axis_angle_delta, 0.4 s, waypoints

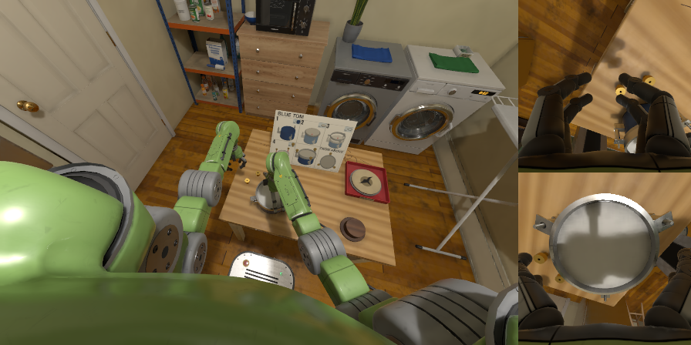R 454 43 865, 0 0 -100, -88 -48 0, 126, tips 18 -101 127, 18 102 129, -18 102 129, -18 -102 129. L 550 271 870, 0 0 -100, 51 -86 0, 38, tips 19 27 146, 18 -27 147, -18 -27 146, -18 27 147. Base. Camera 99 19 1637, 49 13 -86, 26 -97 0

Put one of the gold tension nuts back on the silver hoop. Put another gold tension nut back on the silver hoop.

right position: 0.0 -0.1 0.3; thumb: 0.0 0.6 0.5; index: 0.0 -0.7 0.4; middle: 0.0 -0.6 0.4; ring: 0.0 0.7 0.4
left position: 0.1 -0.6 -0.3; rotation: 0.69 0.72 -0.01 0.1; gripper: 3.7; thumb: 0.0 0.0 0.0; index: 0.0 0.2 0.0; middle: 0.0 0.1 0.0; ring: 0.0 -0.1 0.0
base: 0.0 0.0 0.0
